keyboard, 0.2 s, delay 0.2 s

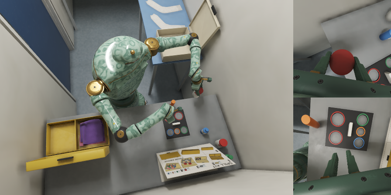R 226 1138 304, 22 97 6, 50 -6 -86, 22. L 479 1140 516, 44 87 -22, -45 0 -89, 55. Base. Camera 1304, 6 93 37, 100 -7 0

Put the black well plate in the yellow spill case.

L> x10 B 2 -1 0.8
